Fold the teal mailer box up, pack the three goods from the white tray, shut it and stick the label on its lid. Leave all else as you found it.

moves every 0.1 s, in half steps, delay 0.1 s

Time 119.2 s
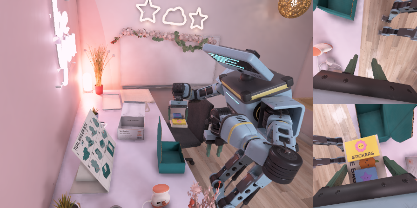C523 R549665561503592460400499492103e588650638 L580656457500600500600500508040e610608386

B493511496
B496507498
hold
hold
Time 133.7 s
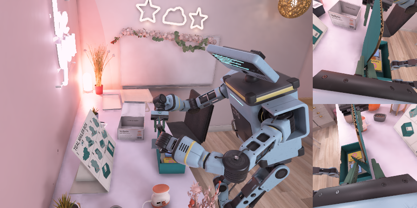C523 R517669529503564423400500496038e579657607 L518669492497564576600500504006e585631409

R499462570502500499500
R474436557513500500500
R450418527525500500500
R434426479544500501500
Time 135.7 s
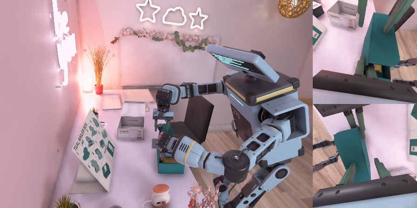C523 R519657510500600500400500496055e558617574 L518669493498565576600501503008e585631409

hold
R497506499 L497498499500498500519
R497504499 L503498491
R499500498 L514494479500500500520
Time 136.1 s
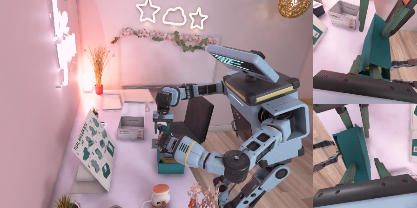C523 R519659509500600500400500496055e558618574 L518668492497564576600500504032e585631409

R504496499499500503500 L515484455
R510494499500500506500 L510468434502500499510
R521498500500500513500 L481486435497500499500
R534504500498500520500 L440526458491500499510e471492533
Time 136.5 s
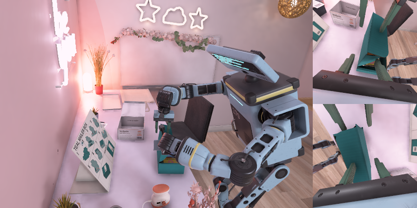C523 R520658510499600500400499496055e558618575 L520665483497564577600500504062e589629403

R540510502497500524500 L419558490487500500500e446500568
R545516502498500528500 L421574515485500500509
R547522502498500528500 L438580537485500499500
R546524500498500528500 L459582557485500499510
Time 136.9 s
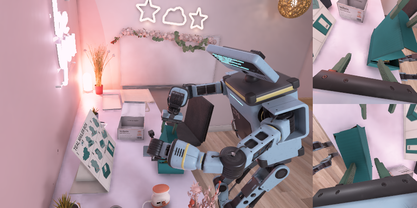C523 R529659510481598500402481496055e558622583 L506674479497570572600500504081e580629415

R542526501498500526500 L474578576484500501500
R536526501497500524497 L484572589484500501509
R530528501498500521500 L496556598484500501500
R525530500500500521500 L506542603485498500500e483504577
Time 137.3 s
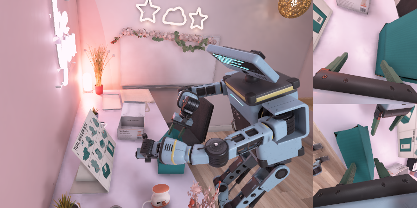C523 R538664510463593498407463496052e559627587 L500690494498577564600500504100e573633435

R516522499500500515500 L508526577489498499500e490496554
L508514537
L507510510498500501500
L505508503
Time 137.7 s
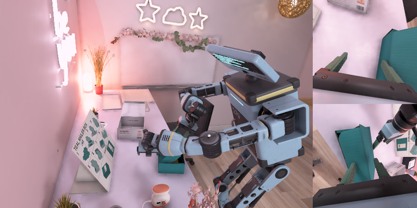C523 R542668510453588498412453496052e560629587 L501695509498582558600499504099e570633447

hold
hold
R506528500499506515497
R513554502498510528500
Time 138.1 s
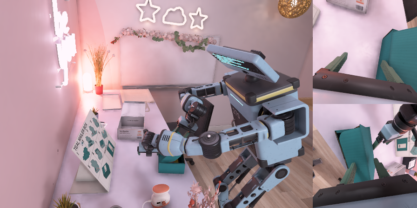C523 R542669510452588498412452497052e560629587 L501695510498582557600499504099e570633447

R513560502500508534496
R504550501500504534492e508522487
R506544500500500532500
R508538499500500525496
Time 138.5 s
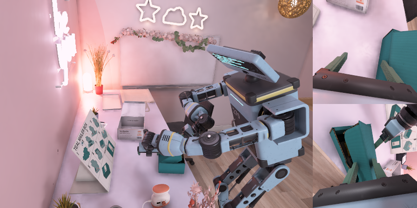C523 R545680511433574501426433501042e562636585 L501695510498582557600499504099e570633447

R508532499501500508500
R506524500501500491505
R508516499500500473500
R511512501500500460505
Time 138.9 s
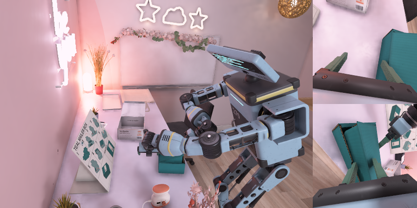C523 R548686511432573501427432500045e564639584 L501695510498582557600499504099e570633447

R515510500500500454500
R517512501500500454504
R519518500500500460500
R516528499498500469500
